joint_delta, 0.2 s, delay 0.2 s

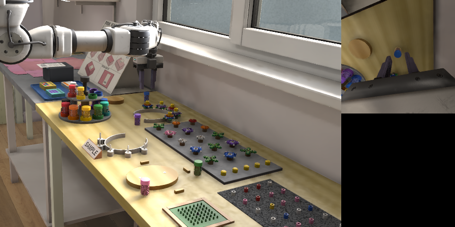R joints -6 88 -90 65 89 -90 -26, 741 403 67, -1 0 -100, 99 13 -1, 36. Torso joints 577. Base. Camera 256 -1178 488, 33 89 -31, 94 -33 5

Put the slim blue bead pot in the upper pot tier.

R500498499500498502501500 B500500500
